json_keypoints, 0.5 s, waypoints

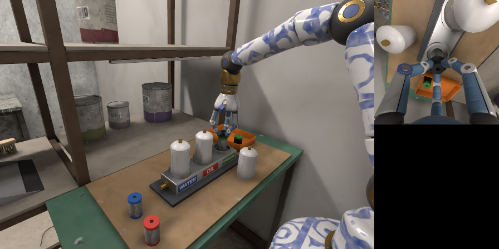R 523 -151 149, 0 1 -100, 99 -14 0, 19, tips 0 -16 146, 17 9 146, -16 10 146. Base. Camera 151 445 460, 64 -67 -38, -72 -70 3
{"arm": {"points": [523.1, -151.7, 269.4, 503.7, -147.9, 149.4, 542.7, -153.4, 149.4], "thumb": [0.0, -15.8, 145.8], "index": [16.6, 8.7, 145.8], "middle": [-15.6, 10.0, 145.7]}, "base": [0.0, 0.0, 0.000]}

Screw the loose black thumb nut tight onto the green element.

{"arm": {"points": [525.2, -150.1, 267.2, 521.6, -137.3, 147.3, 529.7, -160.6, 147.1], "thumb": [0.0, -1.4, 139.0], "index": [-4.4, 0.7, 134.8], "middle": [2.5, -2.7, 134.7]}, "base": [0.1, 0.0, 0.000]}
